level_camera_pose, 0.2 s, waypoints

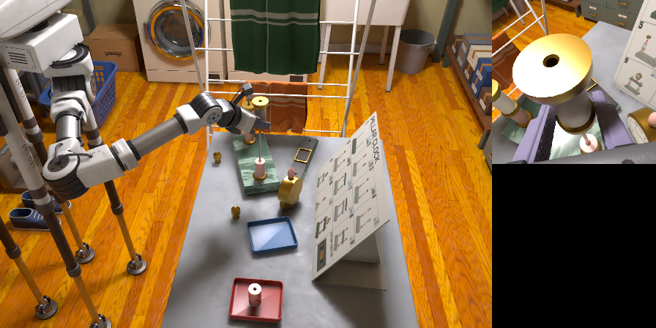R 24 750 1046, 61 57 55, 67 0 -74, 39. Camera 1005, -1 66 75, 100 2 0
R506688511561557555567500426039

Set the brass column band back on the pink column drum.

R505689512561557555567500426029
